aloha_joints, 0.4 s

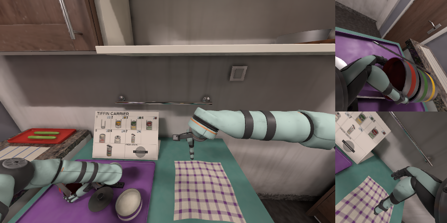R joints 107 54 -81 110 -139 94 -125, 527 -71 245, 0 0 -100, 100 0 0, 81, tips 13 -10 103, 18 89 104, 3 90 105. L joints 82 56 -108 88 111 -135 -43, 478 450 56, 43 88 -18, 81 -30 50, 81, tips 13 12 102, 18 -95 100, 3 -95 101. Torso joints 223. Base. Camera 171 5 578, 90 4 -43, 4 -100 -1
[1.434, 0.970, -1.886, 1.536, 1.945, -2.360, -0.758, 1.00, 0.013, 0.012, 0.102, 0.018, -0.095, 0.100, 0.003, -0.095, 0.101, 1.873, 0.937, -1.408, 1.919, -2.433, 1.638, -2.174, 1.00, 0.013, -0.010, 0.103, 0.018, 0.089, 0.104, 0.003, 0.090, 0.105, 0.223, 0.000, 0.000, 0.000]

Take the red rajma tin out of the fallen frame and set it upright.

[1.484, 0.960, -1.899, 1.569, 1.970, -2.396, -0.742, 0.99, 0.013, -0.010, 0.105, 0.016, -0.073, 0.105, 0.005, -0.085, 0.103, 1.873, 0.938, -1.408, 1.920, -2.433, 1.638, -2.173, 1.00, 0.013, -0.010, 0.103, 0.018, 0.089, 0.104, 0.003, 0.090, 0.105, 0.223, 0.000, 0.000, 0.000]
